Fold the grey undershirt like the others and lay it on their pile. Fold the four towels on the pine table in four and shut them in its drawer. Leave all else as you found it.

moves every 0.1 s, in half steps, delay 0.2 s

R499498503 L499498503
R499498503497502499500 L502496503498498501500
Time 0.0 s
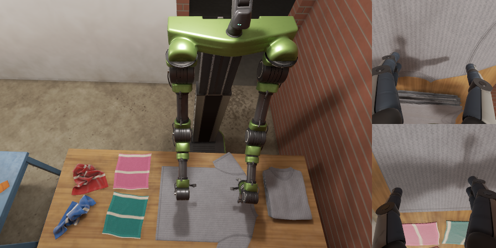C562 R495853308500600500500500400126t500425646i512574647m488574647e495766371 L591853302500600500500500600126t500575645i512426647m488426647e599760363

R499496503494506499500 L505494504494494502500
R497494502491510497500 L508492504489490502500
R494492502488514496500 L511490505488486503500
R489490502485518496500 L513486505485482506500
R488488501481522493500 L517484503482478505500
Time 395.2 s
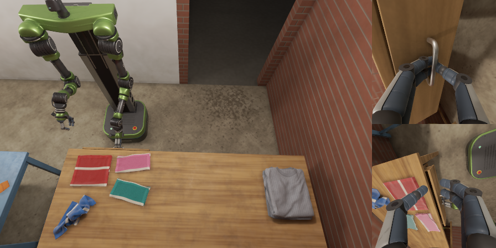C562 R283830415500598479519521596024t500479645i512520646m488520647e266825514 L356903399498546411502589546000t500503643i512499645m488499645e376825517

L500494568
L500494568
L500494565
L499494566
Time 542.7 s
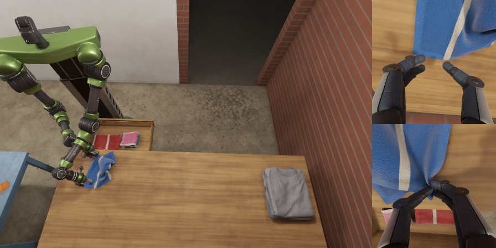C562 R321871371508597479400508498000t500490645i512503647m488504647e250828453 L323861317499600491600501501034t500526646i512475646m488475647e337797402

R499498503496512491500 L469534511504516502500
R499498503497510492500 L475530510504514502500
R501498502 L486522507
hold
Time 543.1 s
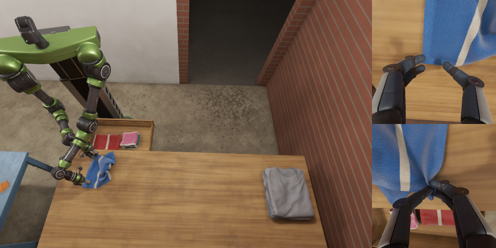C562 R321871371514596476401515504000t500490645i512503646m488504647e247828456 L316867318497600494600503490034t500526646i512475646m488475647e334796402

hold
hold
hold
L501508502498500501500
L501518502
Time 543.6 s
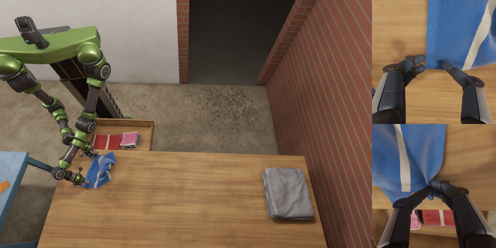C562 R321871371515596475402518507000t500490645i512503646m488504647e247827457 L314870319496600495599504487034t500526646i512475646m488475647e333795402

L501528502
L501528502
L501522502
L502516503
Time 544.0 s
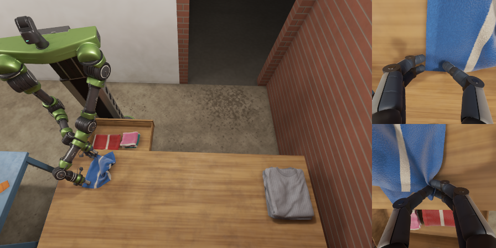C562 R321871371515596475402517507000t500490645i512503646m488504647e247827457 L314872319495600494599504487034t500526646i512475646m488475647e333794401

L501512504
L501506504
Lt500502501
L501504504
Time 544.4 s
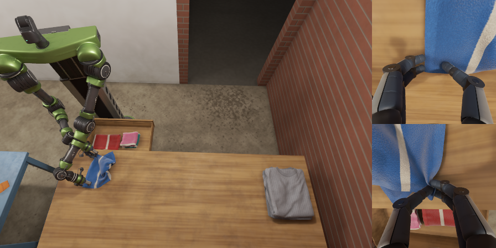C562 R321871371515596475402517507000t500490645i512503646m488504647e247827457 L314874319496600494599503487033t500525645i512475646m488475647e333792399

hold
Rm500479488 Lt500503501
hold
Lt500503502
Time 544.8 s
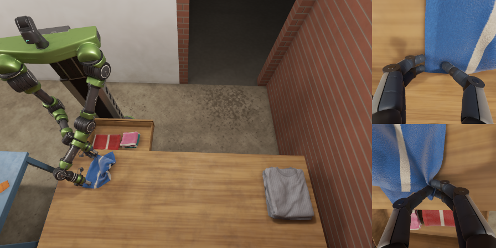C562 R321871371515596475402517507000t500490645i512503646m488504647e247827457 L314874319496600494599503487033t500525645i512475646m488475647e333793400

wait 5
L502504503
hold
Lt500495500i500505500m500505500
Lt500494500
Lm500505500
Lt500494500i500505500m500505500
Lt500494500i500505500m500505500
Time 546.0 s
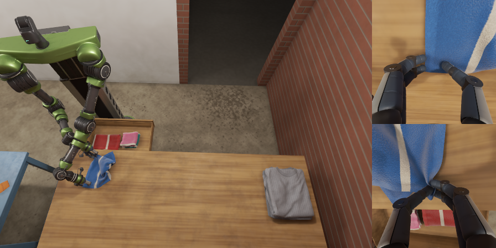C562 R321871371515596475402517507000t500490645i512503646m488504646e247827457 L314874319496600494599503487028t500523646i512478647m488478647e333793400

Lt500494500i500505500m500505500
Lt500494500i500505500m500505500
Lt500495500i500505500m500505500
Lt500495500i500505500m500506500
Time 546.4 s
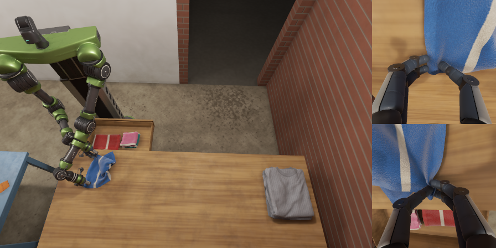C562 R321871371515596475402517507000t500490645i512503646m488504646e247827457 L314874319496600494599503487017t500517646i512483647m488483647e333793400

L501506504t500494500i500505500m500506500
Lt500499500i500506500m500507499
Li500506500m500508499
L501504504t500500499i500507499m500504498
